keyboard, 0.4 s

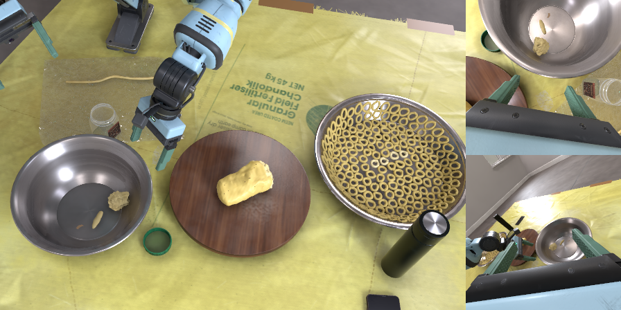R -342 795 687, 57 36 -74, -82 27 -50, 110. L -113 1016 647, -30 92 -26, -64 1 77, 90. Camera 1124, 7 84 53, 100 -8 0

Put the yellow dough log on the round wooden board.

L> d20 r56 w16
